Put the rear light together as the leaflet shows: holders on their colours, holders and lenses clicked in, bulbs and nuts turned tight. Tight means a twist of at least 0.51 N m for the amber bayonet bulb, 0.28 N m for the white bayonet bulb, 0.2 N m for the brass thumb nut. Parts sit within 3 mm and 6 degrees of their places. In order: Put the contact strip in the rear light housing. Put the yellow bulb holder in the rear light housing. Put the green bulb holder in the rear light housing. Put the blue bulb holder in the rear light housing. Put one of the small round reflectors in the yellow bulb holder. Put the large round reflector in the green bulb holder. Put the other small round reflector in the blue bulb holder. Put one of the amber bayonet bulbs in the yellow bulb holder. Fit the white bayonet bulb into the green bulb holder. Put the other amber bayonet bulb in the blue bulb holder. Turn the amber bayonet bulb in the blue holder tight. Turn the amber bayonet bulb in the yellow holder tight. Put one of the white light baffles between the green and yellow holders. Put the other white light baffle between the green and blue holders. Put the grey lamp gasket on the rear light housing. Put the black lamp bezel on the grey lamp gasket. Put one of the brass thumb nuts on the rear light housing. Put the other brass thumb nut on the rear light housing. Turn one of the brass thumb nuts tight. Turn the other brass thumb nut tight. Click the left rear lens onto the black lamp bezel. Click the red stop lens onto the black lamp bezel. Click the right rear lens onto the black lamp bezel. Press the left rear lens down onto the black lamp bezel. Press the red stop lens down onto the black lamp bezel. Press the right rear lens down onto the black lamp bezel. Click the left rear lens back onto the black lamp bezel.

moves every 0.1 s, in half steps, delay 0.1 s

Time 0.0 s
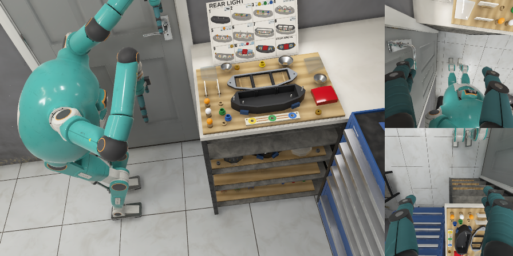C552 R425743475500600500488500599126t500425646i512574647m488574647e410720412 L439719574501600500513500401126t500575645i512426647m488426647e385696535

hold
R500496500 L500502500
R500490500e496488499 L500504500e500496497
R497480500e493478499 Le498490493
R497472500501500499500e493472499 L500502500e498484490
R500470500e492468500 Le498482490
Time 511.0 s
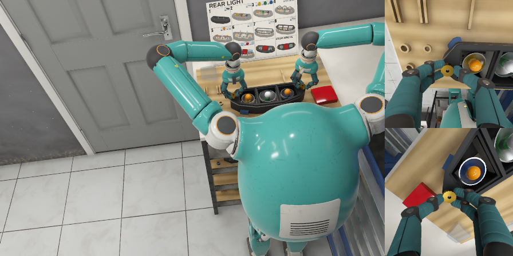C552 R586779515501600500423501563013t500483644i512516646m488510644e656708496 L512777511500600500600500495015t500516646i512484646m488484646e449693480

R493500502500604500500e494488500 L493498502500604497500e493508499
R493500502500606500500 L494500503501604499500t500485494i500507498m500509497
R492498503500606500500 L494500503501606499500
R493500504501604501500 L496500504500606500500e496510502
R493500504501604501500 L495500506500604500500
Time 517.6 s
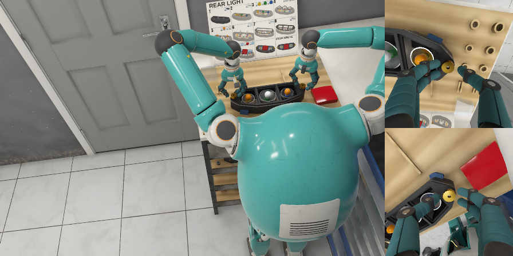C552 R585777515500600500587500451031t500475646i512524647m488523647e657716497 L511776511500600500401500487031t500525646i512477647m488477646e461676476

Rt500505500i500495500m500495500 L500506497t500495500i500505500m500505500
R500500500500524500500t500505500i500495500e499492499 L499502499500524500500t500495500i500499500m500499500
R500500500500566500500t500503499i500498499m500497499 L500502500500566497500t500494498i500505499m500505499
R500500500500594500500t500510496i500493497m500493497 L500502500500594497500t500488495i500511496m500510496e483518503
R500502500499604501500t500517492i500489495m500488495 L500500500499604499500t500483492i500516494m500515494
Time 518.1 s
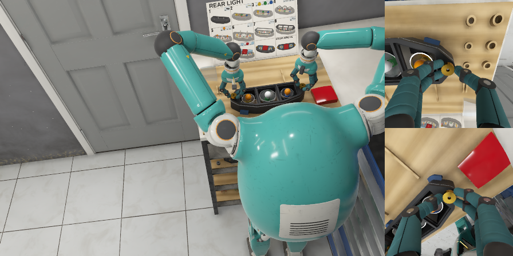C552 R585778516500600500574500433018t500481646i512517647m488516647e657715497 L511777511500600500401500510018t500518646i512482647m488483647e459678477

R500500500499606501500m500488495e499490499 L500500500500606500500t500489495i500511496m500510496
R501500499499606499500t500518492i500488495m500488495 L499500499501606499500
R501498499499604499500t500519491i500487495m500488495 L499498499500606497500t500488495i500511496m500511496
R501498499500606500500t500520491i500485495m500486495 L499498499499606499500t500489495i500510496m500510496e489518503
R500498500500608500500 L499500499499606499500t500487494i500511496m500511496
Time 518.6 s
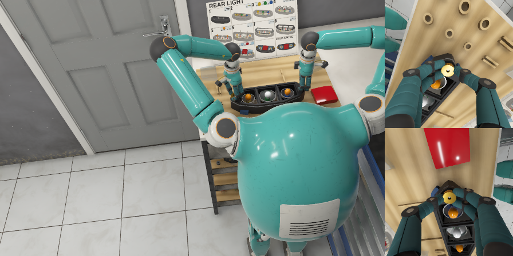C552 R585779516500600500485500401014t500483644i512516645m488513645e657714497 L511777511501600500454500589015t500517645i512485646m488484646e454683478

R499498499499606501500i500485494 L499500499499604499500t500485493i500512495m500513495
R499500499499604501500e500490500 L499500499499604499500t500483493i500513495m500514495e490514502
R499500499500604500500t500518492i500485494m500487495 L499498499500606497500t500482492i500514494m500515494
R499498499500604500500 L497498497500606497500
R497498497500606500500t500517492i500486495m500489495 L497498497501604499500i500514495m500514495e494510500
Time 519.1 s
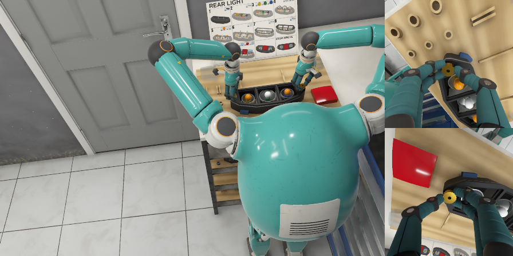C552 R586779516500600500408500460014t500483645i512516646m488513646e657712497 L511777511501600500550500587015t500517645i512485646m488485646e452688479

R497500497499582501500i500487495 L499498499500582500500
R496500499499540501500t500517493m500489496 L499498499500540500500
Ri500488496m500490496 L497498497500510500500
R496498499 Lt500483493i500512495m500513495
hold
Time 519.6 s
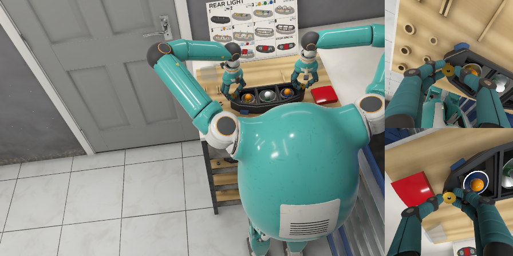C552 R586779516500600500401500517014t500483645i512515646m488512646e657711497 L511777511500600500589500545015t500517645i512486646m488486646e451690479

R496498499500522500500 L497498500500522500500t500484494i500511496m500511496
R496500499500564500500t500517493i500489496e497490500 L497498500499564499500
R496500499500594500500t500516493m500491497 L499498499499594499500t500485494i500510496
R496498499500604500500 L497500500499604499500e493510502
R497498500500604500500 L497500500500606497500i500509496m500510496
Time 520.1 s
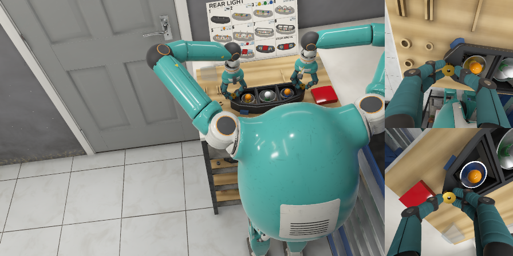C552 R586779515501600500417501555014t500482645i512515646m488513646e656710497 L511777511500600500600500505015t500518645i512486646m488486646e450692479

R496498502501606501500e499490499 L497498500500606497500t500486494
R496498502501606501500 L497498500499604499500i500509497
R496500502499606501500 L497500500500606500500m500509496e496510502
R496500502499606501500 L497500500500606497500
R496498502500604500500e496488499 L497498500500604497500e496506499
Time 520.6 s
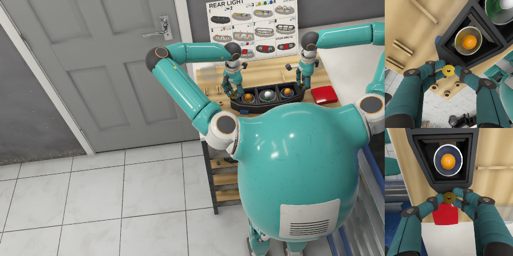C552 R586779515501600499501501600014t500483645i512515646m488513646e656708496 L511777511500600500558500419015t500518645i512486646m488486646e448695480

R496500502500604500500t500515494i500490496 L497498500499604499500
R497498503500606500500m500491496 L499498501500606500500t500485494i500510496m500510496
R497498503500606500500 L499500501499606499500e496510502
R497500503501606501500 L499498501500606497500
R499500501501584501500 L499498501499582499500
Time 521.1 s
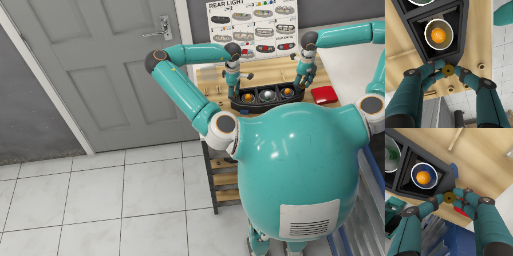C552 R586779515500600499584500554015t500483645i512516646m488513646e655706496 L511777511500600500464500407015t500518645i512485646m488486646e447698480

R499498501500540500500 L499500501500540500500
hold
hold
Rt500512496i500491497m500493498 Lt500489496i500508497m500508497
Rt500504499i500497499m500497499 Lt500496499i500503499m500503499
Rt500499500i500501500m500501500 Lt500501500i500499500m500499500
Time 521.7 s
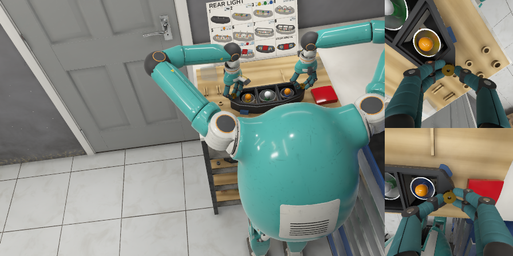C552 R585779515500600500598500519016t500482645i512516646m488514646e655705496 L511777511500600500432500427016t500518645i512485646m488485646e446700480

Rt500498500i500502500m500502500 Lt500502500i500498500m500498500
Rt500497500i500503500m500503500 Lt500503500i500497500m500497500
Rt500496500i500504500m500504500 Lt500504500i500496500m500496500
Rt500494500i500506500m500509500 Lt500506500i500492500m500493500
Rt500496500m500509500 Lt500504500i500494500m500494500
Rm500506500 Lm500495500
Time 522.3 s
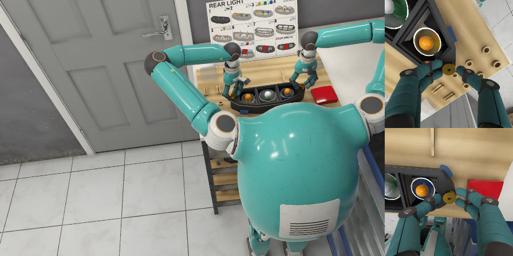C552 R585779515500600500598500519028t500476645i512522646m488521646e655705496 L511777511500600500432500427029t500524646i512478647m488479646e446700480

Rt500499500m500502500
L500498500
R500494500 L500492500
R500488500500494500500e500488497 L500488500500492500500
R500490500500456500500e501492499 L500490500500456500500e503486497
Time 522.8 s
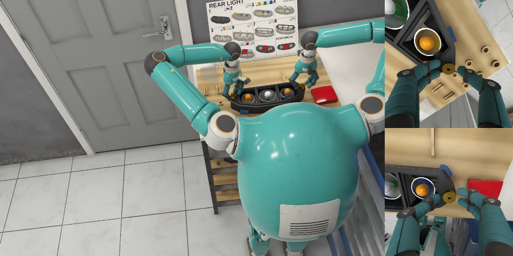C552 R585778515500600500598500520033t500475646i512524646m488525646e655705496 L511776511500600500433500426033t500525646i512476647m488476646e446699480

R500498500500416500500e503504500 L500496500501416501500e506482497
R500500500500400500500 L500500500500400503500
R500498500500396500500 L500500500500396503500
R500502500500394500500 L500502500500394500500e503488497
R500500500501394501500 L500498500501394501500
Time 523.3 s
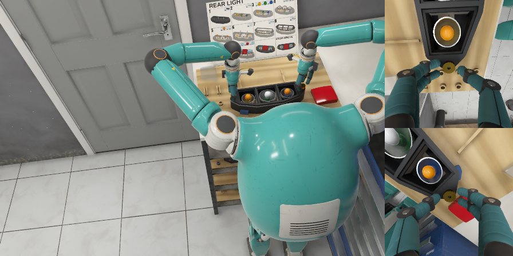C552 R585777515500600499553501585033t500475646i512524646m488525646e655706496 L511776511499600500508500400033t500525646i512476647m488476646e447696480

R501500499500394500500e501504501 L500498500500394503500
R500500500501394499500 L500500500501394501500
R499500501501396499500 L500500500501396501500e506486497
R500500500500394500500 L500500500501394501500
R500500500500394500500 L500500500500394503500
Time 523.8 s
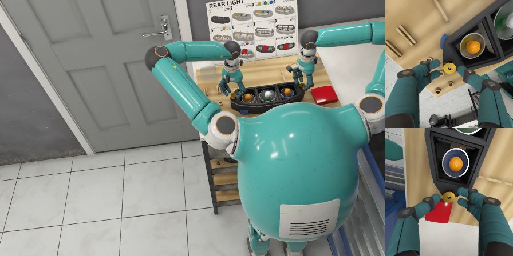C552 R585777515501600500457500590033t500475646i512524646m488525646e656708497 L511775511500600500588500453033t500525646i512476647m488476646e448693479

R500500500500396500500e503506500 L499500499499396501500e508484497
R500500500500396500500 L500498500501396501500
R500500500501394501500 L500500500501394501500
R500502500500394500500e503506500 L500502500500394503500
R500498500501394499500 L500500500500394503500
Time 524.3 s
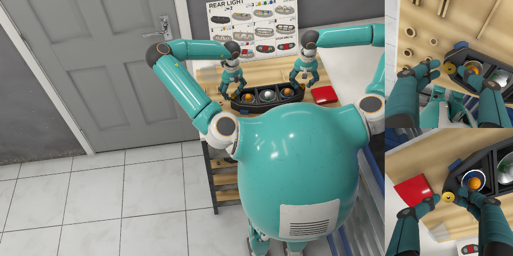C552 R585777515500600500401500514033t500475646i512524646m488525646e657711497 L511776511500600500588500548033t500525646i512476647m488476646e450689478

R500498500501394499500 L500500500501394501500e511482497
R500502500500396500500 L500500500501396501500
R500500500500396500500 L500498500501396501500
R500500500501396501500e501502499 L500500500499396501500e514480497
R500500500501394501500 L500500500499394501500
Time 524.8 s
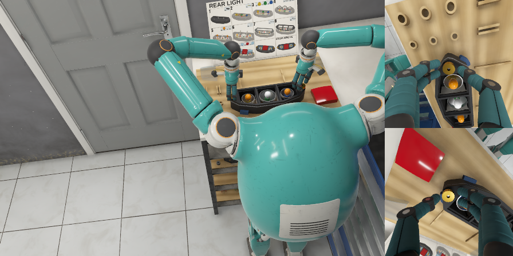C552 R585777515500600500435500424033t500475646i512524646m488525646e657713497 L511775511500600500508500600033t500525646i512476647m488476646e452685478

R501500501501394499500 L500500500500394503500
R500500500501394499500 L500500500501394501500
R500500500500394500500e500504500 L500500500501394501500e517478497
R500500500500394500500 L500500500500394503500
R500500500503394500500 L500498500500394503500
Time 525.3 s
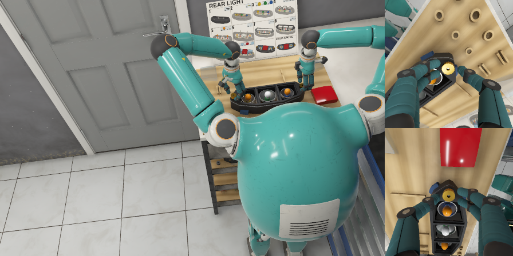C552 R585777516500600500528500404033t500475646i512524646m488525646e657714497 L511776511500600500420500560033t500525646i512476647m488476646e457680477

R500502500503394500500 L500500500501394501500
R500500500500402500500e500502500 L500500500501402501500e521476495
R500500500500440500500 L500500500500440500500
R500498500500478500500 L500500500500480500500
hold
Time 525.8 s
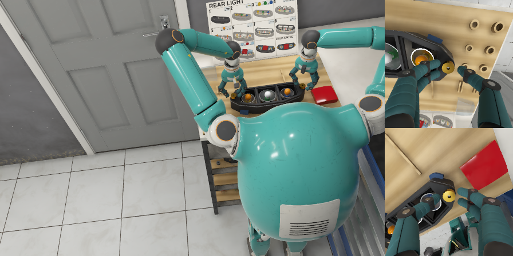C552 R586777515499600500587500451033t500475646i512524646m488525646e657715497 L511775511500600500401500488033t500525646i512476647m488476646e462674476

L500500500500500500500
hold
R500502500t500504500i500496500m500496500 L500500500t500496500i500504500m500503500
R499508499t500505500i500495500m500490500 L500506500t500495500i500505500m500510500
R499514499t500505500m500490500 L500512500t500495500i500505500
Rt500505500i500495500m500495500 L500510500t500495500i500505500m500504500
R500502500500508500500t500505500i500495500m500497500 L500504500500508500500t500495500i500505500
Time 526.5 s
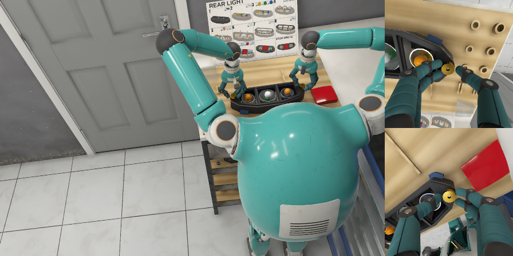C552 R585778515499600500587500451023t500479645i512520646m488518647e657716497 L511777511500600500401500487023t500521646i512480647m488482646e462675476

R500500500500544500500t500502500 L500500500500544500500t500499500i500501500m500501500
R500500500500584500500t500510496i500493497m500492497 L500500500499584499500t500492497i500506498m500508498
R500500500500602500500t500520491i500487494m500485494 L500502500499602499500t500485493i500511495m500514495
R500500500500604500500t500522489i500485493m500484493e500490500 L500500500500604497500t500480490i500515493m500517493e482518502
R501500499499606501500t500519491i500487495m500487495 L500500500500604497500t500483492i500512495m500514494
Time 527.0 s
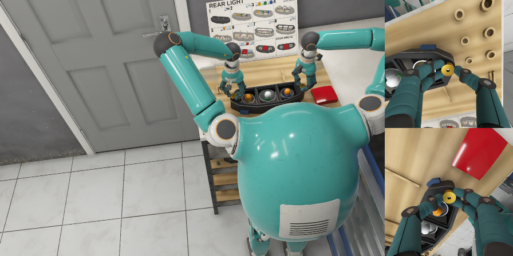C552 R585779515499600500551501414015t500483645i512516646m488513646e657717497 L511777511500600500408500539016t500517645i512484646m488485646e459679477

R501498499499606501500 L499500499500606500500t500483493i500513496m500515495
R500498500499606499500 L500498497500606500500t500482492i500513495m500516494
R500500500499606499500t500518492e496488502 L499498499499606499500t500480491i500515495m500518493e487516502
R499500499500606500500 L499500499499606499500m500517493
R499498499500606500500 L499500499499606499500t500481491i500513495
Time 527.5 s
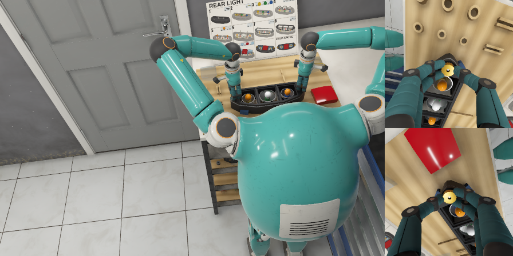C552 R585779516500600500456500410014t500483645i512516646m488513646e657714497 L511777511500600500482500598015t500517645i512485646m488485646e454684478

R499498499499606501500 L497500497500606497500t500482492m500516494e489516500
R497498497499606501500 L497498497500606497500i500512495m500515494
R497498497500606500500 L497498497499606499500t500483492
R496500499500598500500e496492502 L497500497499598499500t500483493i500511496
R496500499499560501500m500489496 L497500497500562500500i500510496m500514495
